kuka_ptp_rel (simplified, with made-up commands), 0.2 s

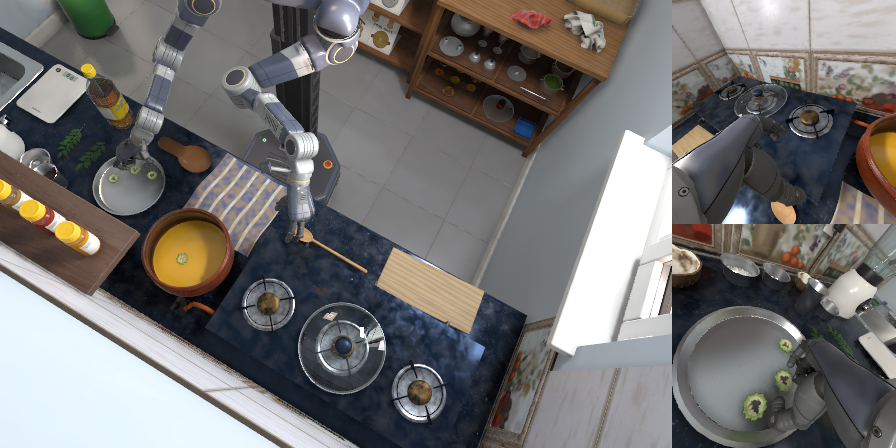R joints 56 35 -74 87 0 -81 80, 530 -322 30, 10 9 -99, 53 -84 -2, 30, tips 16 16 107, 16 78 108, 6 43 74, -10 40 66, -22 39 59. L joints -41 76 78 99 -49 -70 -4, 588 267 251, 29 -29 -91, -71 -70 0, 86, tips 15 4 124, 24 -97 125, 6 -97 126, -10 -40 66, -21 -39 59. Torso joints 658. Base. Camera 958 484 1386, -35 -7 -93, -37 93 7

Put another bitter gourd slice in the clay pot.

R: PTP_REL {A1 1.50, A2 -0.79, A3 -0.44, A4 -1.39, A5 -0.46, A6 2.43, A7 -0.75}
R: GRIP(29.9)
L: GRIP(86.0)
